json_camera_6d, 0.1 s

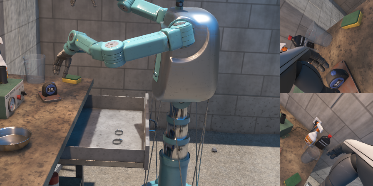R -299 -474 1858, -5 94 34, -100 -5 0, 96, tips 15 -12 123, 21 106 124, 4 106 125. L -393 -96 1727, -25 95 16, 65 29 -70, 57, tips 15 -11 124, 21 -83 125, 4 -83 126. Camera 799, 5 -94 -34
{"right": {"position": [-0.299, -0.474, 1.858], "rotation": [-0.015, 0.339, -0.941, -0.999, -0.049, -0.002], "gripper": 0.096, "thumb": [0.015, -0.012, 0.123], "index": [0.021, 0.106, 0.124], "middle": [0.004, 0.106, 0.125]}, "left": {"position": [-0.393, -0.096, 1.727], "rotation": [0.720, 0.068, 0.691, 0.648, 0.290, -0.704], "gripper": 0.057, "thumb": [0.015, -0.011, 0.124], "index": [0.021, -0.083, 0.125], "middle": [0.004, -0.083, 0.126]}}

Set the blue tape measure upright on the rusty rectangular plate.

{"right": {"position": [-0.300, -0.474, 1.858], "rotation": [-0.015, 0.340, -0.940, -0.999, -0.050, -0.002], "gripper": 0.096, "thumb": [0.015, -0.012, 0.123], "index": [0.021, 0.106, 0.124], "middle": [0.004, 0.106, 0.125]}, "left": {"position": [-0.376, -0.098, 1.721], "rotation": [0.722, 0.064, 0.689, 0.649, 0.285, -0.706], "gripper": 0.061, "thumb": [0.015, -0.009, 0.124], "index": [0.021, -0.085, 0.125], "middle": [0.004, -0.085, 0.126]}}
